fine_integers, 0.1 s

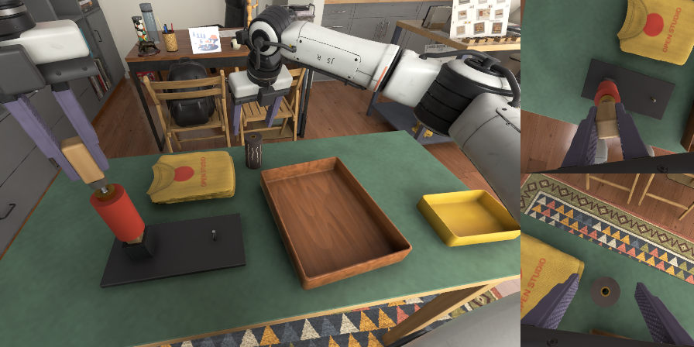R 664 -213 133, 38 1 -93, 4 -100 0, 86. L 471 105 252, 0 0 -100, 23 -97 0, 25. Base. Head -22 43. Camera 147 -31 471, 68 -27 -69, -37 -93 0
66357,-21281,13323,-30767,-644,-6033,8603,47104,10532,25195,31182,3578,-22,2529,0,0,0,-3785,7557

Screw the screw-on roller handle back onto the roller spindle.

66328,-21249,13343,-30774,-650,-6037,8603,47197,10496,24895,31183,3580,-22,0,-11,1,-1,-3781,7556
